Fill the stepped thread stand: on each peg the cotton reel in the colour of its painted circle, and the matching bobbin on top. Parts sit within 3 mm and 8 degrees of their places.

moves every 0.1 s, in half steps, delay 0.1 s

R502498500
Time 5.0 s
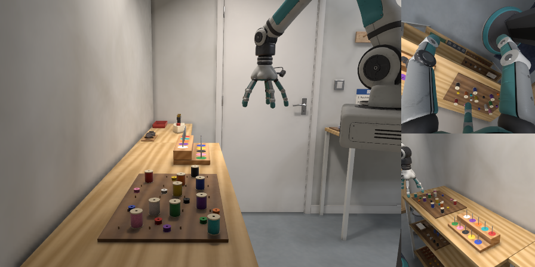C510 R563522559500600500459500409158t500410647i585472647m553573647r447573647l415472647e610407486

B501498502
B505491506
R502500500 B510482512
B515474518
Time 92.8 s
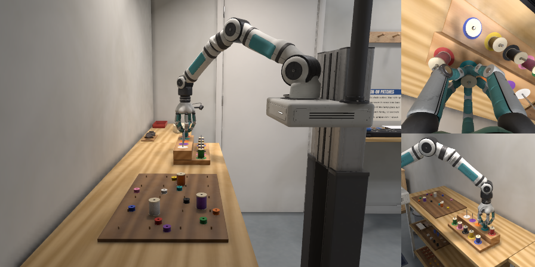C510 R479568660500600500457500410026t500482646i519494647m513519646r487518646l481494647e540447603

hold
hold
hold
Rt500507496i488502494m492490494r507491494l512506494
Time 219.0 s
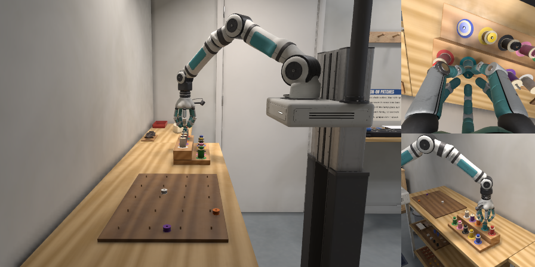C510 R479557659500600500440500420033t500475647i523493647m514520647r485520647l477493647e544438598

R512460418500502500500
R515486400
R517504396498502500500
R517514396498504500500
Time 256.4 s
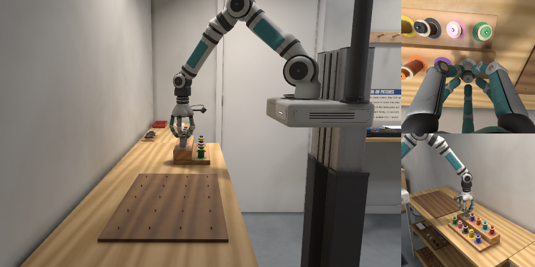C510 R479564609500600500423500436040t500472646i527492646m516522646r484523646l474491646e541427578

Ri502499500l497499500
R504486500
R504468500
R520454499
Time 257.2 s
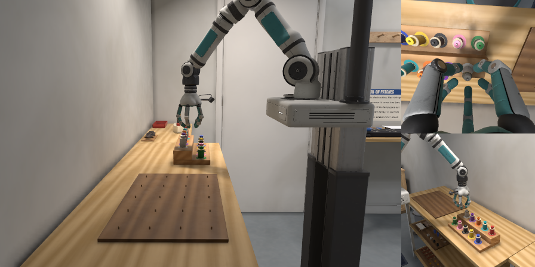C510 R493549609500600500423500436044t500470646i529491646m517524646r482524646l471490646e557415573

R590446500
R584450500
R576456500
R558472501
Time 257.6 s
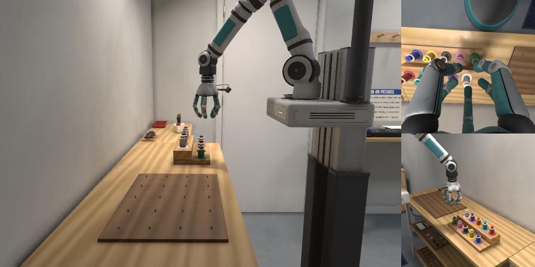C510 R511538609499600500423500436044t500470646i529491646m517524646r482524646l471490646e573407566

R538490501
R520500501
hold
hold
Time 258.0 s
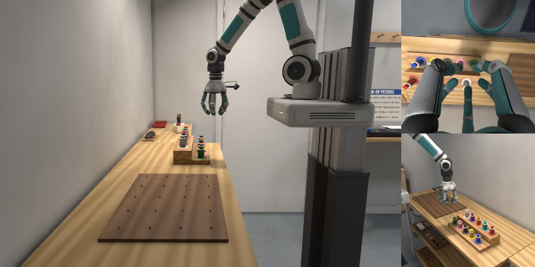C510 R517537609500600500423500436044t500470646i529491646m517524646r482524646l471490646e577405564

R500498500
hold
hold
hold
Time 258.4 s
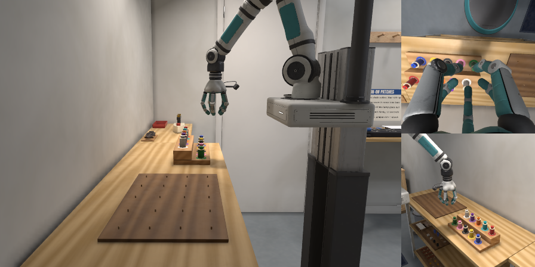C510 R517537609500600500423500436044t500470646i529491646m517524646r482524646l471490646e577405564

hold
hold
hold
hold
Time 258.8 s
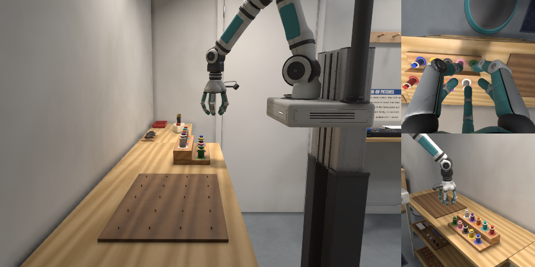C510 R517537609500600500423500436044t500470646i529491646m517524646r482524646l471490646e577405564

done
